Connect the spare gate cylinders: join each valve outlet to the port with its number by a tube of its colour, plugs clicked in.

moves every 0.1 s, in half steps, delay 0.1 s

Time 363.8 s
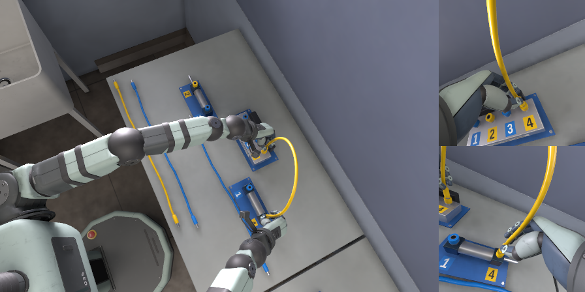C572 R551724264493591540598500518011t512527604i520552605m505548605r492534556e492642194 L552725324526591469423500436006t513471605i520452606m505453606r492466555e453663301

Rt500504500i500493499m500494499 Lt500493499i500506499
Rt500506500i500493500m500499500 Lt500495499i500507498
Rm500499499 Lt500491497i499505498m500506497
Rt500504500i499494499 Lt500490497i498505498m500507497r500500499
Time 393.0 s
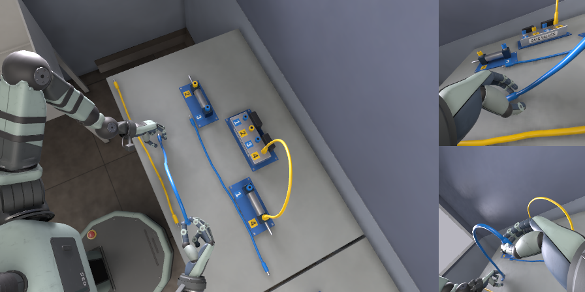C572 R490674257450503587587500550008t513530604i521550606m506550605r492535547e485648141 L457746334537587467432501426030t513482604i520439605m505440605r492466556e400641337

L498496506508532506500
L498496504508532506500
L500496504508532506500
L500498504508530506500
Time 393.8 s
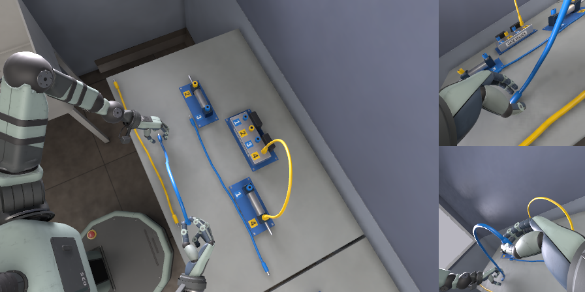C572 R490674257450503587587500550008t513530604i521550606m506550605r492535547e485648141 L457745336516592465410500457030t513482604i520439605m505440605r492466556e403638334

L502504502498502500500t500496500i500505500m500505500
L502504502t500496500i500505500
Lt500496500i500504500m500505500
Lt500497500i500503500
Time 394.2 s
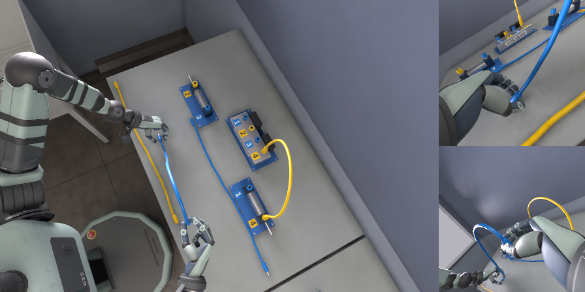C572 R490674257450503587587500550008t513530604i521550606m506550605r492535547e485648141 L458746336516592464409499458022t513478604i520444605m505444605r492466556e404639335

Lm500501500r500500499
Lt500494499i499504499m500503499r500500498
Lt500499500i500501500m501500500r500500499
Lt500498500i500502500m500502500
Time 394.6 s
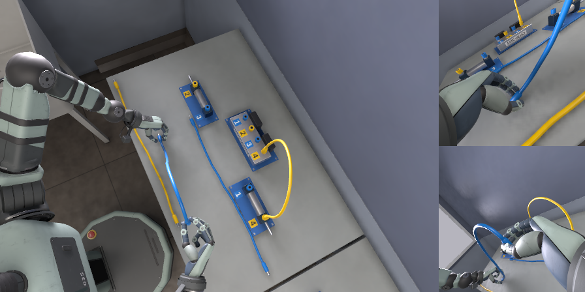C572 R490674257450503587587500550008t513530604i521550606m506550605r492535547e485648141 L458746336516592464409499458016t513475604i520447605m505447605r492466555e404639335

Lr500500501
Lt500497500i500505500m500505500
Lt500496500
Lt500501500i500505500m501500500
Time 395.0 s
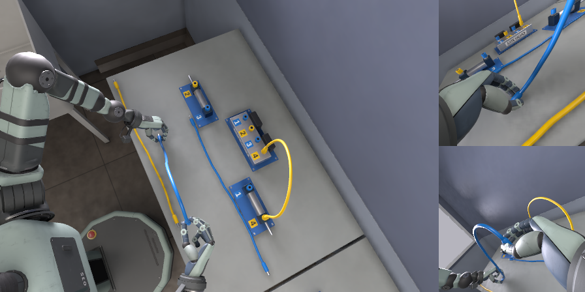C572 R490674257450503587587500550008t513530604i521550606m506550605r492535547e485648141 L458746336516592464409500458012t513473604i520449605m505449605r492466555e404639335

Lt500495499i499502499m500502499
Lt501487495i499505497m499505497r500500498
Lt502479492i498507496m499509496
Li498508497r500500497
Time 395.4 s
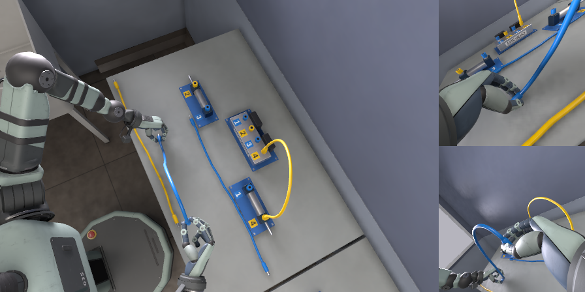C572 R490674257450503587587500550008t513530604i521550606m506550605r492535547e485648141 L458746336516592464409500458010t512473604i520451605m505450605r492466555e404639335

Li498509497
Lr500500498
Lt502483494i499510496r500500498
hold
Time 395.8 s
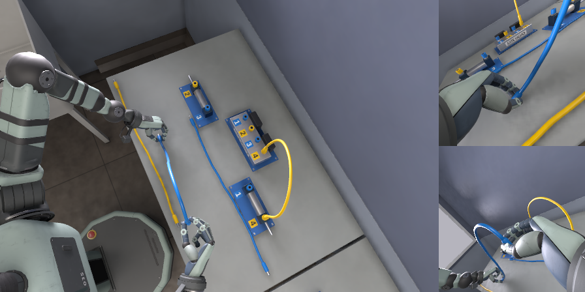C572 R490674257450503587587500550008t513530604i521550606m506550605r492535547e485648141 L458746336516592464409500458008t513471604i519451605m505450605r492466552e404639335

Lr500500498
hold
Lt502482493i498509497r500500498
L498496498500498498500
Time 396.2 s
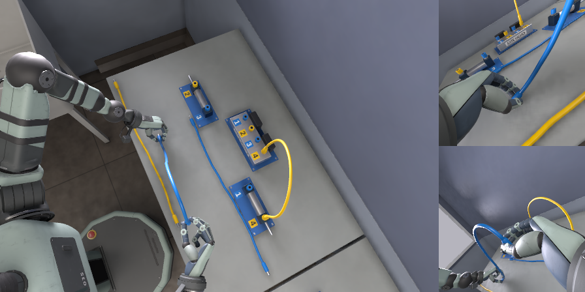C572 R490674257450503587587500550008t513530604i521550606m506550605r492535547e485648141 L458746336516592464409499458008t513472604i520451605m505450605r492466550e404639335

R498498498494506500500 L498486498500492498500
R500498500486512499500 L498476498498482496500r500499499
R502498504482518499500 L500464498496474494500
R508502508478522499500 L502456498494470492500
